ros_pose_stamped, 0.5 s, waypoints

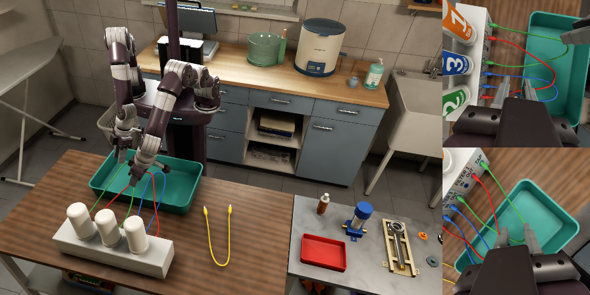R 409 -108 206, 24 -20 -95, -64 -77 0, 33. L 536 29 236, -2 -40 -92, -100 7 -1, 29. Base. Camera 1282 512 1148, -74 -15 -66, -22 97 3
right_pose: {position: {x: 0.4088, y: -0.1080, z: 0.2059}, orientation: {x: 0.928, y: -0.338, z: 0.151, w: 0.054}}
right_gripper: {position: 0.0328}
left_pose: {position: {x: 0.5362, y: 0.0287, z: 0.2361}, orientation: {x: 0.666, y: -0.717, z: 0.144, w: 0.147}}
left_gripper: {position: 0.0291}
base: {forward: 0.0000, left: 0.0000, turn_left: 0.000}

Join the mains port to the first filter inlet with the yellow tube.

right_pose: {position: {x: 0.4077, y: -0.1083, z: 0.2052}, orientation: {x: 0.927, y: -0.339, z: 0.147, w: 0.056}}
left_pose: {position: {x: 0.4692, y: 0.0406, z: 0.2141}, orientation: {x: 0.394, y: -0.906, z: 0.065, w: 0.143}}
left_gripper: {position: 0.0321}
base: {forward: -0.0001, left: 0.0000, turn_left: 0.000}
